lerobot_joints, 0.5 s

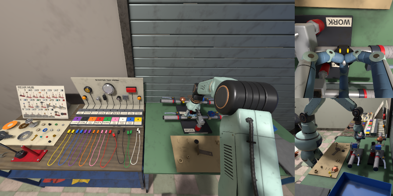R joints 14 38 80 3 55 -75, 554 -136 137, -1 1 -100, 51 86 1, 2, tips 0 -9 132, 8 4 132, -8 4 132. Torso joints 279. Base. Camera 58 207 740, 77 -2 -64, -3 -100 0
{"j1.pos": 13.8, "j2.pos": 38.2, "j3.pos": 80.0, "j4.pos": 3.0, "j5.pos": 55.0, "j6.pos": -75.0, "grip.pos": 1, "thumb_x.pos": 0.0, "thumb_y.pos": -8.7, "thumb_z.pos": 131.6, "index_x.pos": 7.7, "index_y.pos": 4.4, "index_z.pos": 131.7, "middle_x.pos": -7.6, "middle_y.pos": 4.5, "middle_z.pos": 131.6, "t1.pos": 279.0, "forward.pos": 0.0, "left.pos": 0.0, "turn_left.pos": 0.0}

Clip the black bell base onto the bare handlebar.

{"j1.pos": 13.8, "j2.pos": 39.4, "j3.pos": 80.0, "j4.pos": 3.0, "j5.pos": 53.9, "j6.pos": -75.0, "grip.pos": 0, "thumb_x.pos": 0.0, "thumb_y.pos": -4.9, "thumb_z.pos": 129.6, "index_x.pos": 1.1, "index_y.pos": 0.9, "index_z.pos": 127.6, "middle_x.pos": -1.1, "middle_y.pos": 0.9, "middle_z.pos": 127.4, "t1.pos": 278.9, "forward.pos": 0.0, "left.pos": -0.1, "turn_left.pos": 0.0}
